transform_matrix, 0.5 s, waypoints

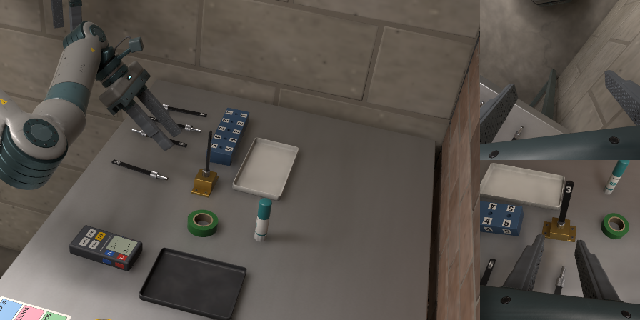R 608 -410 107, 51 -51 -69, -70 -71 1, 45. L 523 -2 170, 0 0 -100, 0 100 0, 128. Camera 88 -1461 919, 45 67 -59, 86 -50 9
right matrix: 0.499 -0.701 0.510 0.608 -0.483 -0.713 -0.508 -0.410 0.720 0.007 -0.694 0.107; gripper: 0.045
left matrix: -1.000 -0.001 -0.002 0.523 -0.001 1.000 0.002 -0.002 0.002 0.002 -1.000 0.170; gripper: 0.128

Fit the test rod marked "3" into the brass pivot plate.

right matrix: 0.538 -0.705 0.463 0.594 -0.522 -0.709 -0.474 -0.395 0.662 0.013 -0.749 0.129
left matrix: -1.000 -0.001 -0.001 0.523 -0.001 1.000 0.001 -0.002 0.001 0.001 -1.000 0.170
